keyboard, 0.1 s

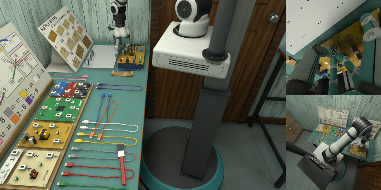R -118 615 1239, 7 100 -2, 100 -7 -4, 8, tips 0 -12 146, 89 -29 145, 7 10 145, -7 10 146, -89 -29 145. Base. Camera 1461, 1 62 78, 100 -1 0

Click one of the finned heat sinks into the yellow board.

> w1 x8
